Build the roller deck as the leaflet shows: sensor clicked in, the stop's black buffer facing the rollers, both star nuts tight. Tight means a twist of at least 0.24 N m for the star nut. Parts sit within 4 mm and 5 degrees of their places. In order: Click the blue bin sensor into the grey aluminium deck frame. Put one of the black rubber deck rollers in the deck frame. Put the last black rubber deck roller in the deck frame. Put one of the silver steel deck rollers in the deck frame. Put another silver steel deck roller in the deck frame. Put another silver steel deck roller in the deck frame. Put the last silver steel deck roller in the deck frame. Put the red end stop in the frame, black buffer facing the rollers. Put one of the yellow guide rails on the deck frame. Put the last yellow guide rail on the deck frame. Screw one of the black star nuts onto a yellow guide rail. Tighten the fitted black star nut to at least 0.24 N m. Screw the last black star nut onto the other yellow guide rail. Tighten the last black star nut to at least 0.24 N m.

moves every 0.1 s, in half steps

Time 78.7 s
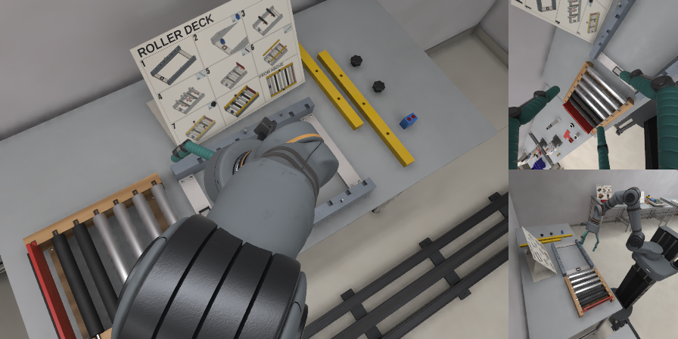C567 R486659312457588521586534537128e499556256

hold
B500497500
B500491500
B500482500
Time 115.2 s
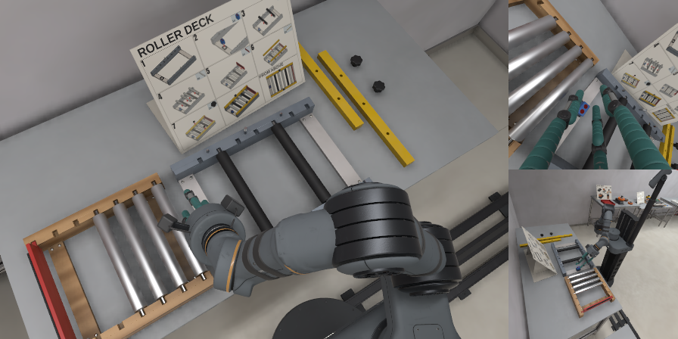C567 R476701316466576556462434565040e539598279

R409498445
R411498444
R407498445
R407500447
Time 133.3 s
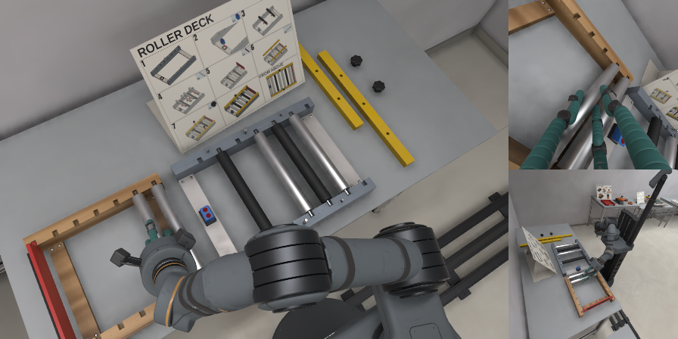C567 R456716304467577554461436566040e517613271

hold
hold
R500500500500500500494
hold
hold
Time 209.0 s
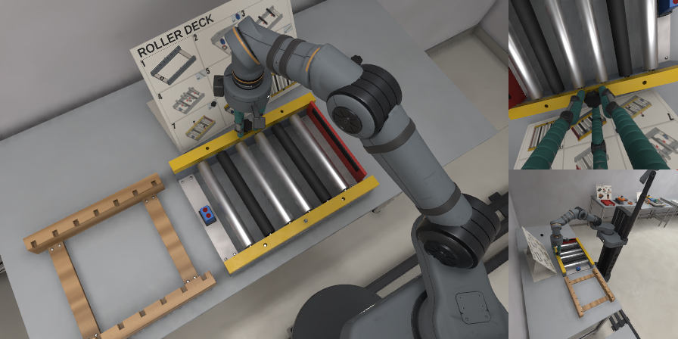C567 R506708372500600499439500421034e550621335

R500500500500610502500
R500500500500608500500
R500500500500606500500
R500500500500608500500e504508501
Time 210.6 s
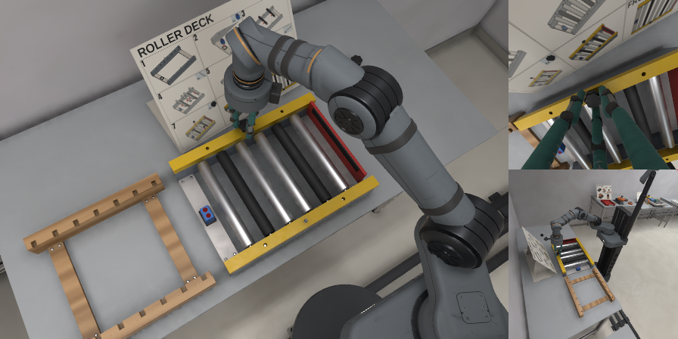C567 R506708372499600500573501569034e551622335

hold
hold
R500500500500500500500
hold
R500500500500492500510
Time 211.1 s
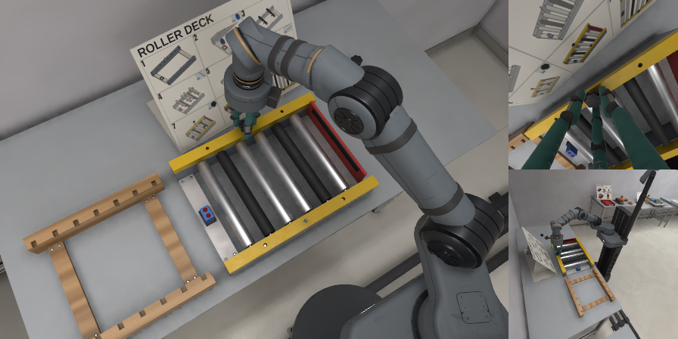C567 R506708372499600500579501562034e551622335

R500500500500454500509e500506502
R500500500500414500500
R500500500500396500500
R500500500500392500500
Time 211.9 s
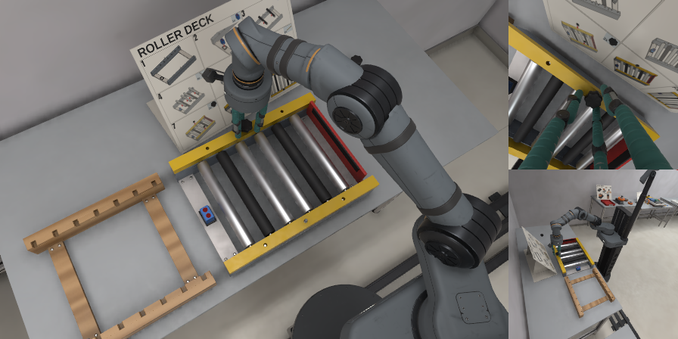C567 R506708372500600499454500589043e550622335

R500500500500390500500e502504500
R500500500500392500500
R500500500500394500500
R500500500500392500500
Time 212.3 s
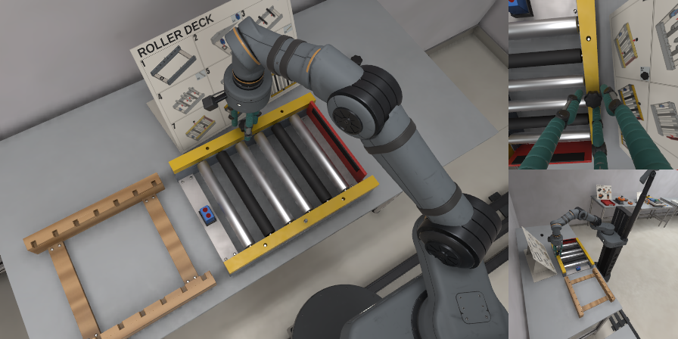C567 R506708372500600500403500526043e550622335

R500500500500392500500
R500500500500394500500
R500500500500392500500
R500500500500392500500
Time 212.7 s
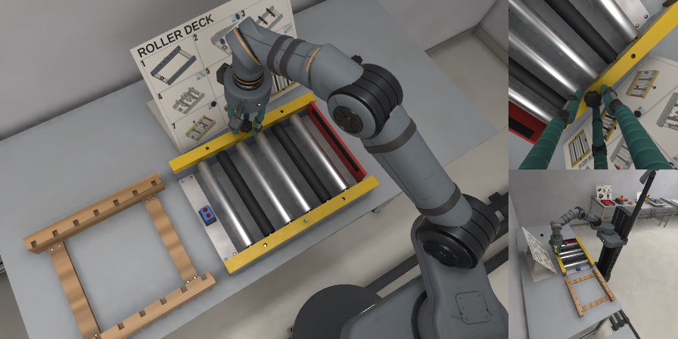C567 R506708372499600500416499446043e550621335

R500500500500392500500e502506502
R500500500500392498500
R502500500500392498500
R500500500500392500500
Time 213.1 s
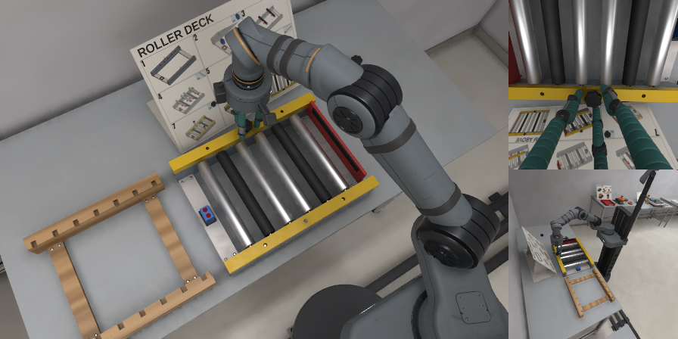C567 R506708372500600500483500401043e550621335

R500500500500392500500
R500500500500392500500
R500500500500392500500
R500500500500394500500
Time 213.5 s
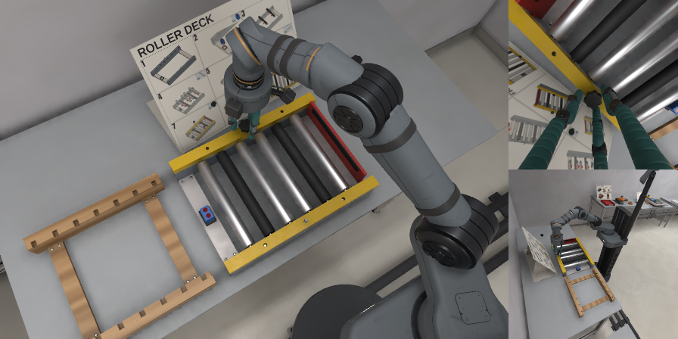C567 R506708372499600500562500421043e550620335

R500500500500394498500
R500500500502392498500
R498500500500392500500e504504499
R500500500500406500460
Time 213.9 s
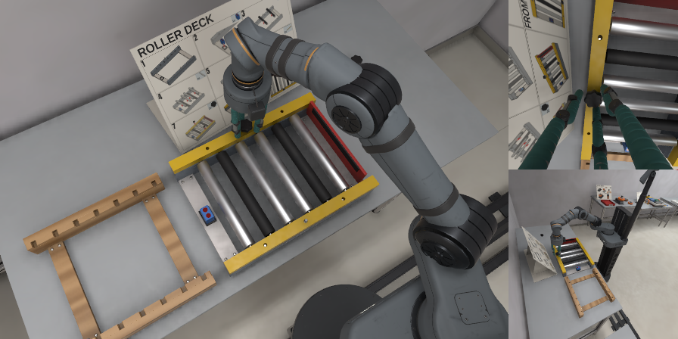C567 R505708372500600500600500492043e550621335

R502500500500482500460
R500502500500562500460
R500500500500598500462
R500500500500604500500
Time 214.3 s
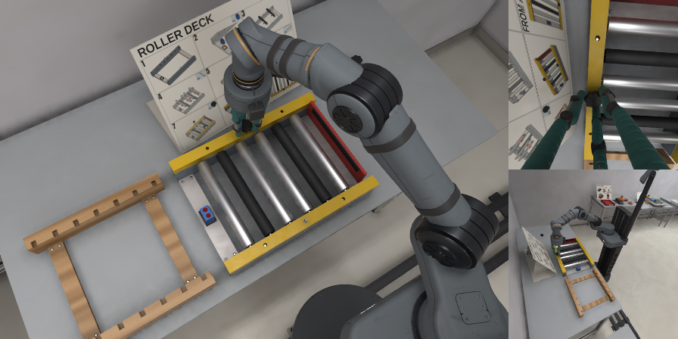C567 R506708372500600500595500468034e550620335

R500500500500604500500
R500500500500604500500e500506502
R500500500500604500500
R500500500500604500500
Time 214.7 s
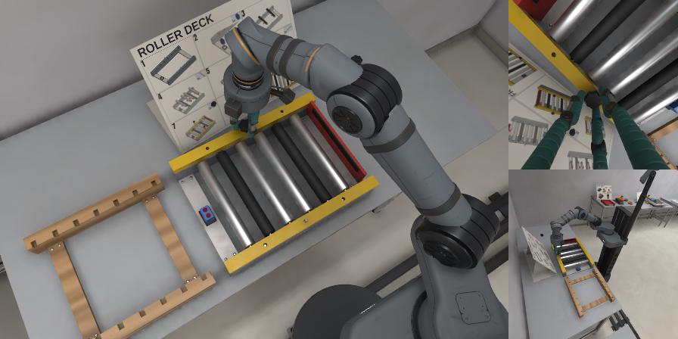C567 R506708372500600500543500410034e550621335

R500500500500604502500
R500500500500604502500
R500500500500602500500
R500500500500602500500e504504499
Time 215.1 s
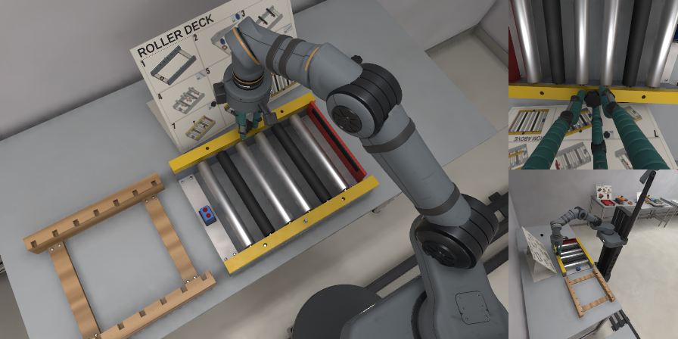C567 R506708372500600500466500406034e550621335

R500500500500604502500
R500500500500604502500
R500500500500604500500
R500500500500602500500
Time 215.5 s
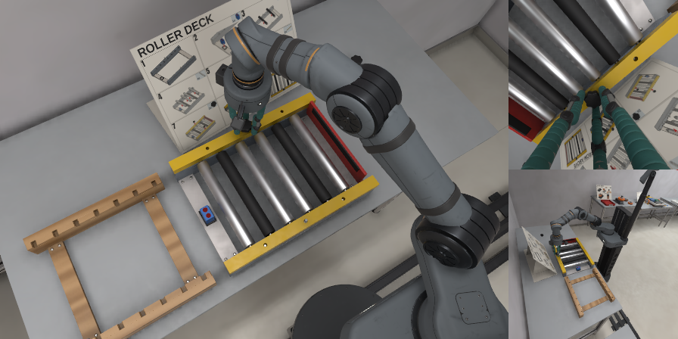C567 R506708372500600499409500459034e550621335

R500500500500602500500e506506499
R500500500500604500500
R500500500500604500500
R500500500502604500500
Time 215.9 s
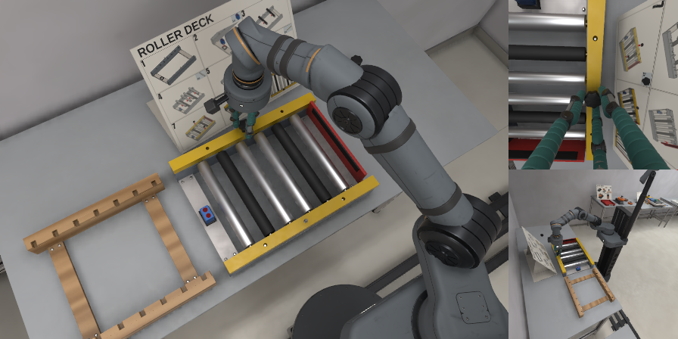C567 R506708372500600499406500535034e550622335

R500500500502604500500
R500500500500600500500
R500500500500564502500
R500500500500524500500
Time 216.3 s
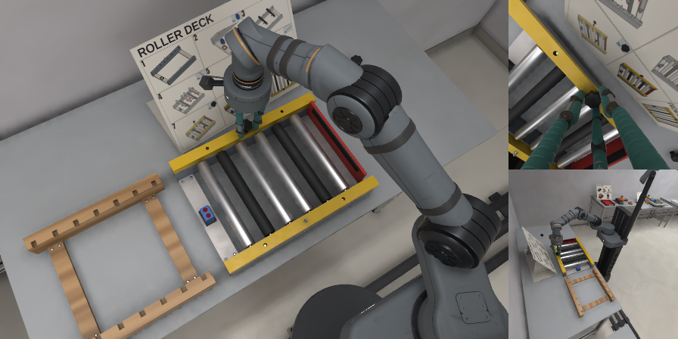C567 R506708372500600500446500584034e550621335

R500500500500506500500
hold
hold
R500500500500502500510
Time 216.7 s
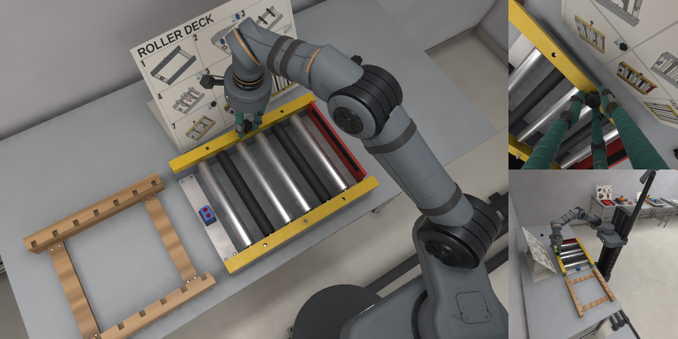C567 R506708372500600500447500585034e550622335

hold
hold
R500500500500502500500
hold
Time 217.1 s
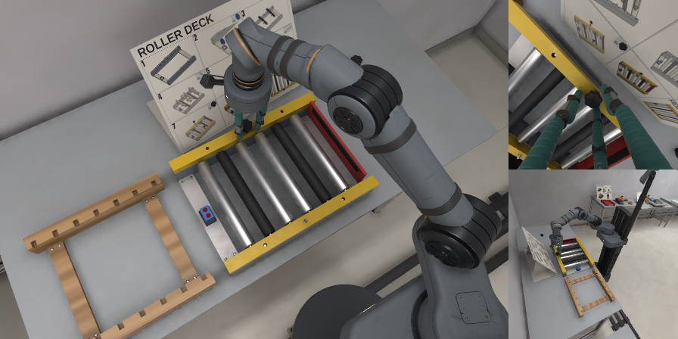C567 R506708372500600500448500585044e550622335

hold
R498480500
R498462500
R500460500
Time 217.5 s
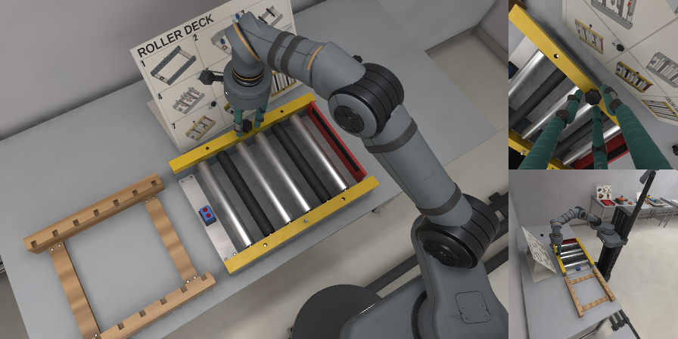C567 R505704372500600500448500586044e550620335

R502468500
R502478500
R500486500
R498492500
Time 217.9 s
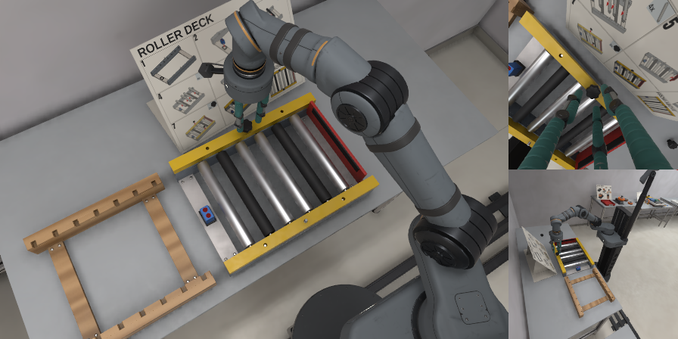C567 R506698372500600500448500586044e551618334

hold
R500500500
hold
hold
hold
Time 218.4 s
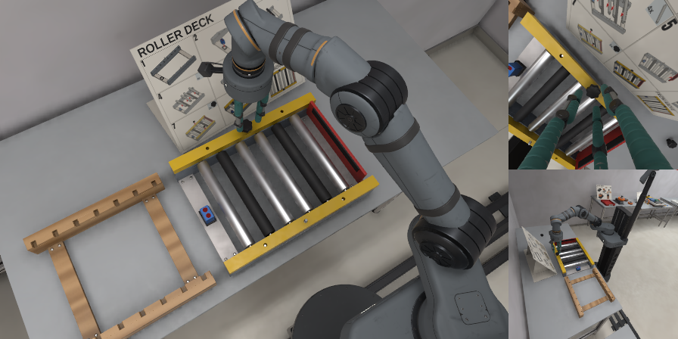C567 R506698372500600500448500586044e550618334

B500495500
B500485500
B500473500
B501463500
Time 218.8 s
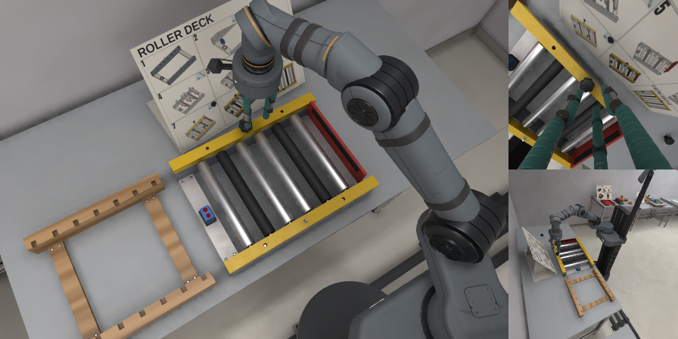C567 R512698375500600500448500586044e556618337

B502454500
B501447500
B501441500
B502438500
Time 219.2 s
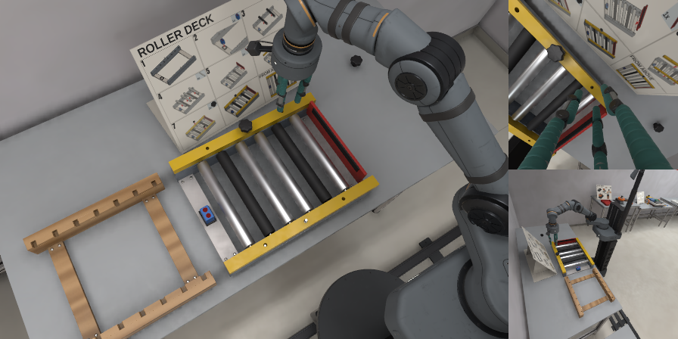C567 R533698388500600500448500586044e575618349

B501435499
B501434499
B502436500
B502440500
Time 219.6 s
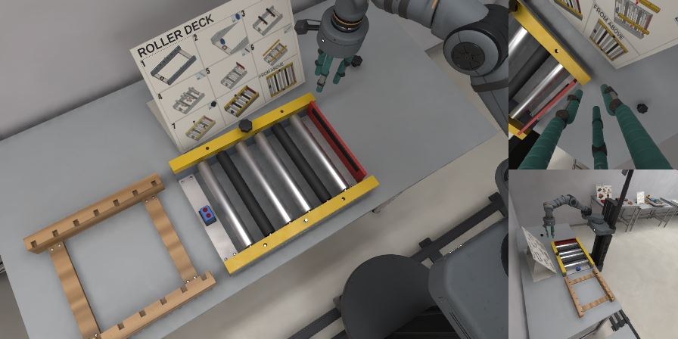C567 R559698403499600500448500586044e600618364

B501445500
B501451500
B502459500
B501469500
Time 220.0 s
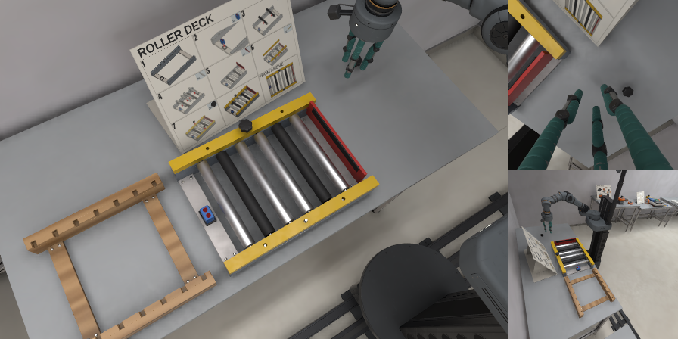C567 R576698414499600500448500586044e619618375

B500479500
B500489500
hold
hold
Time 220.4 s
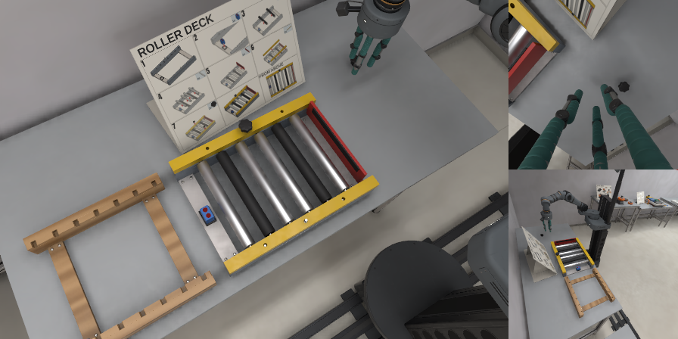C567 R580698416499600500448500586044e625618378

hold
hold
hold
hold
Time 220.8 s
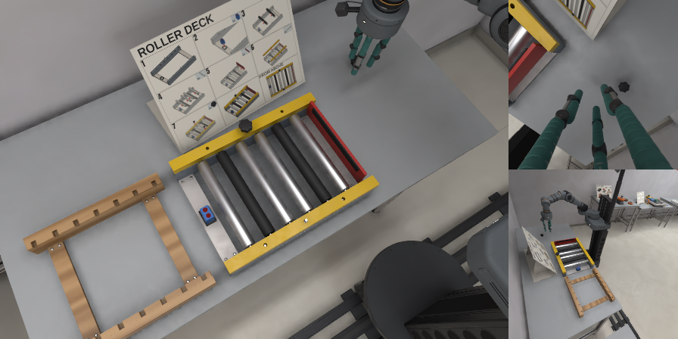C567 R580698416500600500448500586044e624618378

R500500500
hold
hold
R501502504500490500506
R503506510500480500500
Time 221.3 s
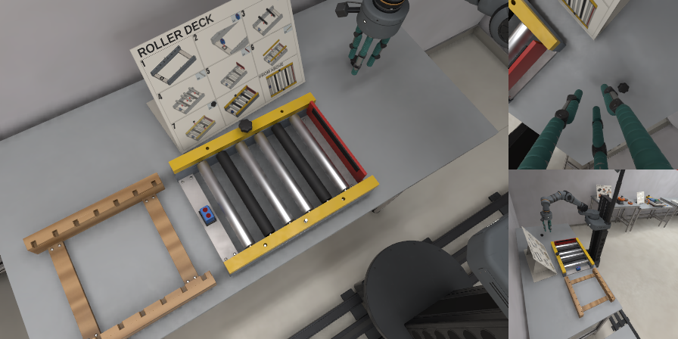C567 R580698417500600500444500583047e624618378

R504508514500472500500
R504510514500466500500
R506510515500464500500
R506510515500464500500
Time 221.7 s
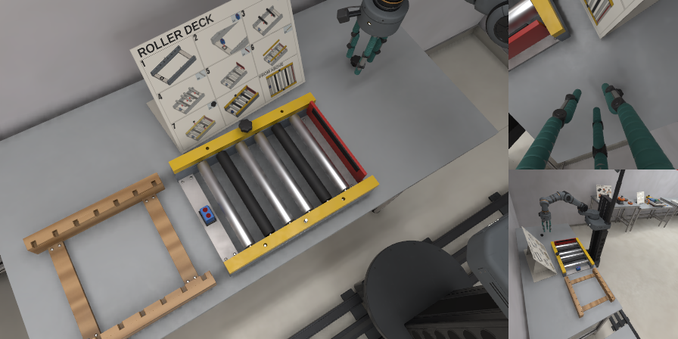C567 R581700420500600500425500566050e624619380

R504510516500464500500
R504510516500464500500
R504510516500464500500
R506510515500466500500
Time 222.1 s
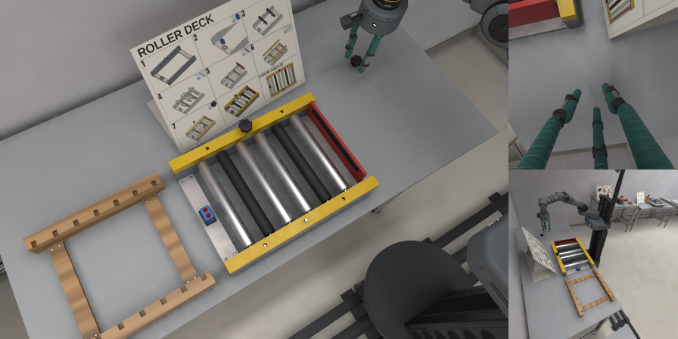C567 R582703423500600499409500542050e624622383

R506510515500466500500
R504510516502464500500
R504510516502464500500
R506510515500464500500
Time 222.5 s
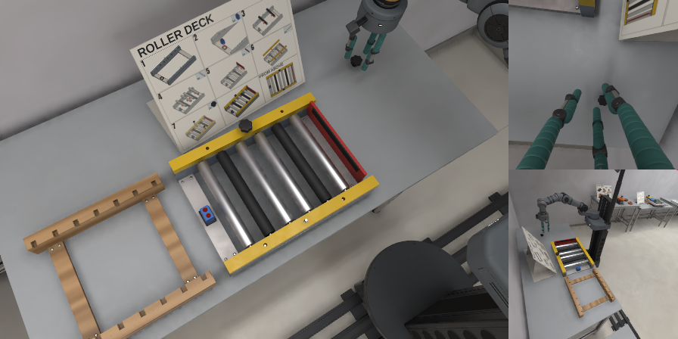C567 R583705427500600500401500516050e624623385

R506510515500464500500
R504510516500466500500
R504510516500466500500
R506510515500464500500
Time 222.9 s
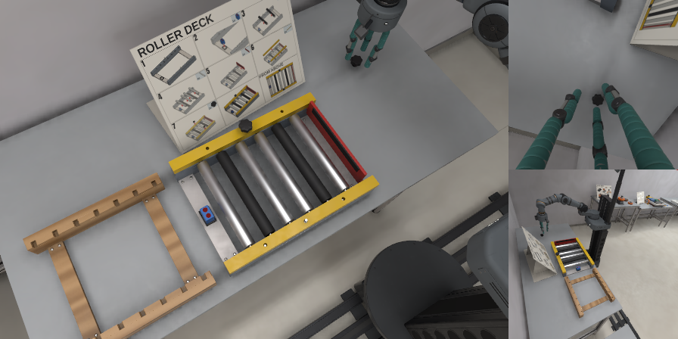C567 R584707430500600500401500488050e624626387

R506510515500464500500
R506510515500464500500
R504510516500464500500
R504510516500466500500
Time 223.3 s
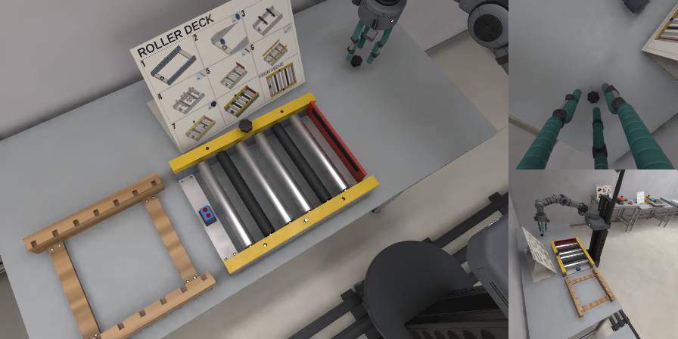C567 R586709434500600499408500461050e624629389

R506512515500466500500
R504510516500466500500
R504510516500464500500
R504512516500464500500
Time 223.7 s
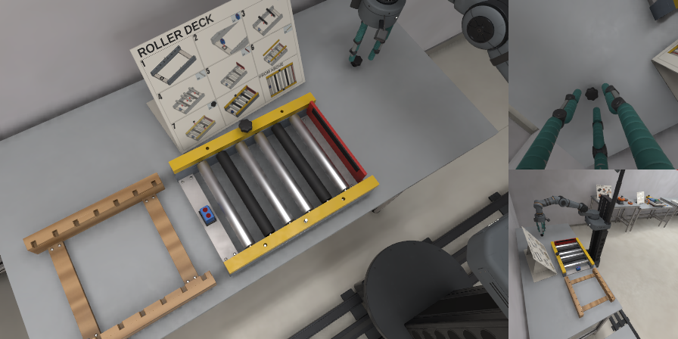C567 R587712437500600499422499437050e623632391

R504512516500466502500
R506512513500470500500
R506508511502476500500
R501508508502482500500
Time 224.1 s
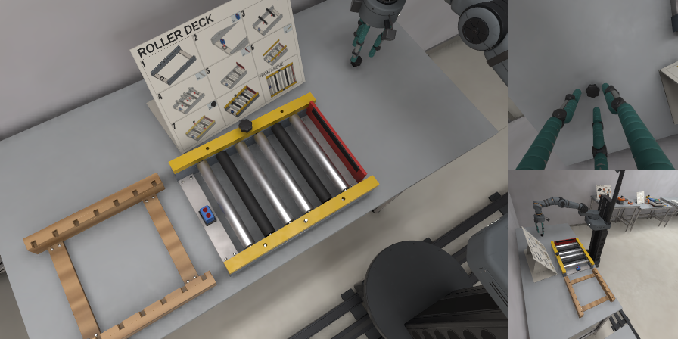C567 R588714440500600500437500422050e623635393

R501506506500488500500
R501506504500492500500
hold
hold
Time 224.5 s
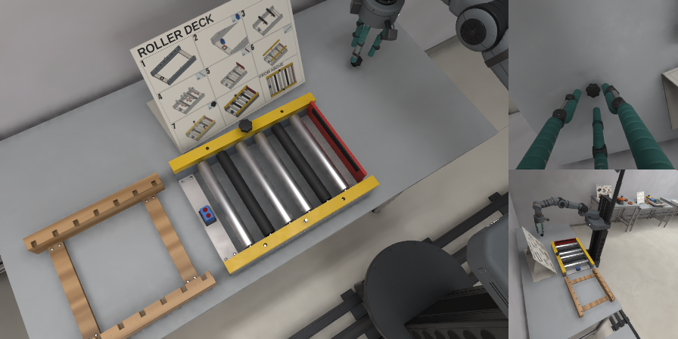C567 R588715440500600500441500419050e623637393

R500500500
hold
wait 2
R502520498
R502538498
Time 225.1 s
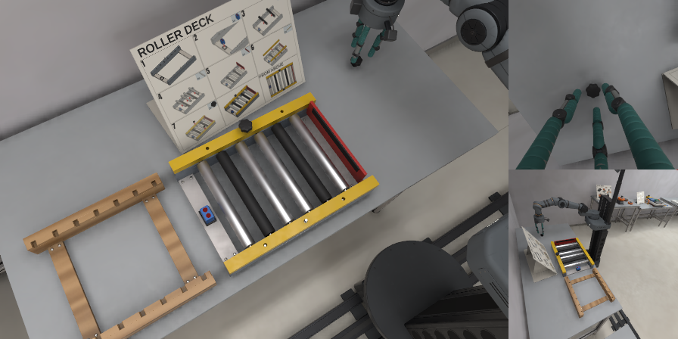C567 R588717440500600500441500419050e623637393

R500540500
R500532500e505524505
R500522500e507518503
R500516500e500508502
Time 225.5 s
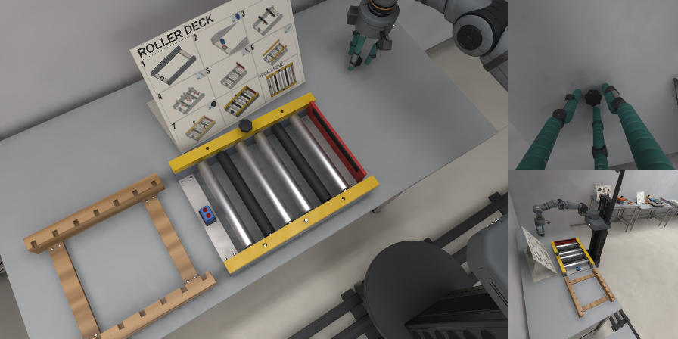C567 R588724440500600500441500419050e624641394

hold
R498504500
hold
hold
